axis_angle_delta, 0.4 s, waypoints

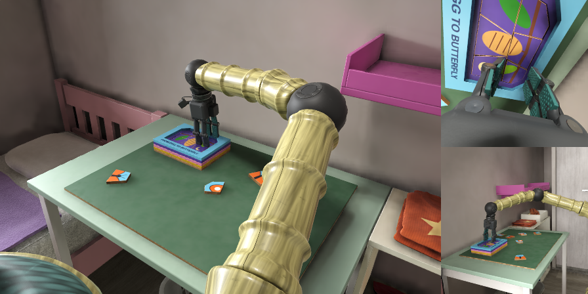R 950 -227 69, 11 -11 -99, 83 -54 15, 49. Camera -114 -228 619, 87 -4 -49, -3 -100 2

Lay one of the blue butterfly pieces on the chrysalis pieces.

position: -1.4 2.6 2.1; rotation: 0.58 0.44 -0.68 4.9; gripper: 6.4
